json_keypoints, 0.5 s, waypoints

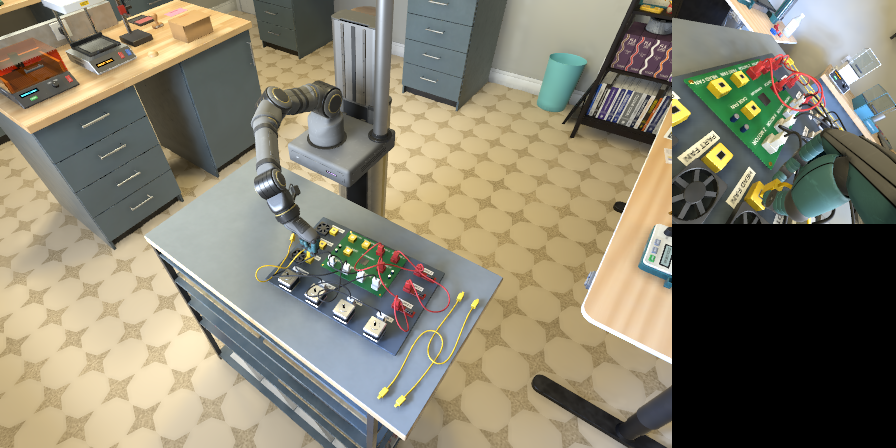R 535 329 907, 7 0 -100, 0 100 0, 3, tips 13 28 105, 14 50 106, 5 37 63. Base. Camera 1007 849 1758, -51 -45 -73, -62 78 -5
{"arm": {"points": [526.4, 329.1, 1026.8, 534.6, 317.3, 907.1, 534.6, 340.0, 907.0], "thumb": [13.1, 28.2, 104.6], "index": [13.5, 50.2, 105.7], "middle": [4.8, 36.7, 62.9]}, "base": [0.0, 0.0, 0.000]}

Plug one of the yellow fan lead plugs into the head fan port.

{"arm": {"points": [526.4, 329.1, 1026.7, 534.6, 318.6, 907.0, 534.7, 338.6, 906.9], "thumb": [13.6, 39.3, 100.3], "index": [15.4, 37.7, 100.7], "middle": [4.8, 36.7, 59.9]}, "base": [0.0, -0.1, 0.000]}
